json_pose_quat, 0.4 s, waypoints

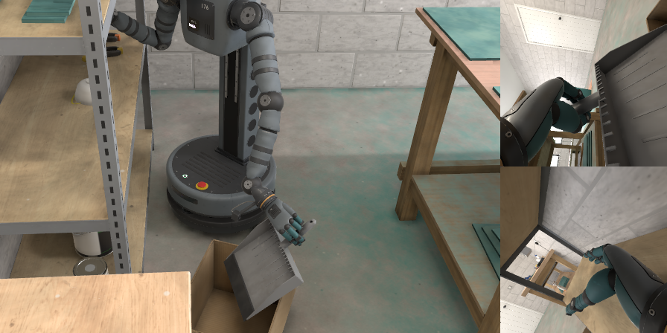R 407 -217 818, 49 87 0, 87 -49 -6, 96, tips 15 -12 123, 21 106 124, 4 106 125, -13 107 122, -28 104 102. L 320 597 404, -37 65 -66, -63 -70 -33, 0, tips 15 -37 122, 23 -48 123, 6 -48 123, -10 -44 56, -22 -41 51. Camera 1414 1245 1601, -63 -49 -59, -64 77 4
{"right": {"position": [0.407, -0.217, 0.818], "rotation": [0.375, -0.620, -0.342, -0.598], "gripper": 0.096, "thumb": [0.015, -0.012, 0.123], "index": [0.021, 0.106, 0.124], "middle": [0.004, 0.106, 0.125], "ring": [-0.013, 0.107, 0.122], "little": [-0.028, 0.104, 0.102]}, "left": {"position": [0.320, 0.597, 0.404], "rotation": [0.280, -0.872, 0.266, 0.300], "gripper": 0.000, "thumb": [0.015, -0.037, 0.122], "index": [0.023, -0.048, 0.123], "middle": [0.006, -0.048, 0.123], "ring": [-0.010, -0.044, 0.056], "little": [-0.022, -0.041, 0.051]}}

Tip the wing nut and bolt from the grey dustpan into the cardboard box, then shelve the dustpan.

{"right": {"position": [0.407, -0.218, 0.818], "rotation": [0.375, -0.620, -0.342, -0.599]}, "left": {"position": [0.356, 0.588, 0.437], "rotation": [0.249, -0.898, 0.289, 0.218], "thumb": [0.018, -0.058, 0.114], "index": [0.019, -0.035, 0.117], "middle": [0.006, -0.045, 0.121], "ring": [-0.010, -0.043, 0.055], "little": [-0.022, -0.042, 0.051]}}
